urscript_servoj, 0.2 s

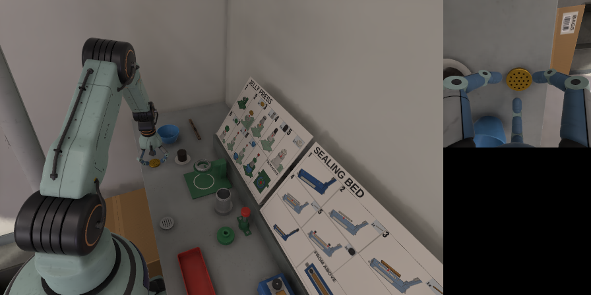R joints -58 50 96 -12 31 -68, 250 453 787, -1 -1 -100, -72 69 0, 56, tips 0 -36 138, 31 18 138, -32 18 138. Torso joints 285. Base. Camera 104 -390 1571, 38 65 -66, 87 -49 1
servoj([-1.0126, 0.8810, 1.6711, -0.2055, 0.5414, -1.1929])
rq_move(154)
set_thumb([0.000, -0.036, 0.138])
set_index([0.031, 0.018, 0.138])
set_middle([-0.032, 0.018, 0.138])
set_torso([0.285])
set_base([0.000, 0.000, 0.0000])

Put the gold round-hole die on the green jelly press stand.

servoj([-1.0154, 0.9134, 1.6661, -0.2225, 0.5053, -1.1810])
rq_move(153)
set_thumb([0.000, -0.037, 0.139])
set_index([0.032, 0.018, 0.138])
set_base([0.000, 0.000, 0.0001])
